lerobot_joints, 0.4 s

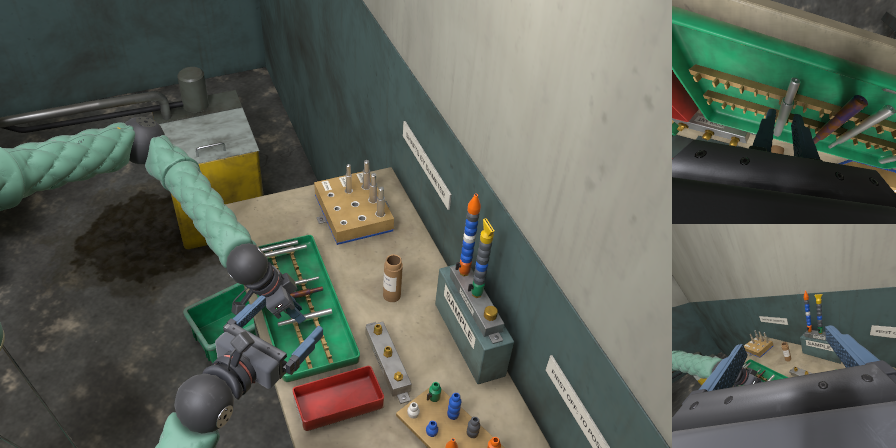R joints 40 30 -26 122 -119 48 -1, 768 -45 422, 57 82 -7, 82 -57 2, 110. L joints 54 54 -69 116 -139 79 -101, 757 264 49, 47 6 -88, -28 95 -9, 23. Torso joints 677. Base. Camera 861 -854 1459, -1 71 -71, 100 -1 -2
{"right_j1.pos": 40.2, "right_j2.pos": 30.3, "right_j3.pos": -25.9, "right_j4.pos": 122.2, "right_j5.pos": -119.0, "right_j6.pos": 48.3, "right_j7.pos": -1.0, "right_grip.pos": 100, "left_j1.pos": 53.5, "left_j2.pos": 53.6, "left_j3.pos": -69.4, "left_j4.pos": 115.8, "left_j5.pos": -139.3, "left_j6.pos": 78.6, "left_j7.pos": -101.3, "left_grip.pos": 21, "t1.pos": 677.2, "forward.pos": 0.0, "left.pos": 0.0, "turn_left.pos": 0.0}

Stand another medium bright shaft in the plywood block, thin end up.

{"right_j1.pos": 40.2, "right_j2.pos": 30.3, "right_j3.pos": -25.8, "right_j4.pos": 122.2, "right_j5.pos": -119.0, "right_j6.pos": 48.3, "right_j7.pos": -0.9, "right_grip.pos": 100, "left_j1.pos": 52.7, "left_j2.pos": 52.8, "left_j3.pos": -70.0, "left_j4.pos": 113.2, "left_j5.pos": -140.5, "left_j6.pos": 76.5, "left_j7.pos": -101.9, "left_grip.pos": 21, "t1.pos": 677.3, "forward.pos": 0.0, "left.pos": 0.0, "turn_left.pos": 0.0}
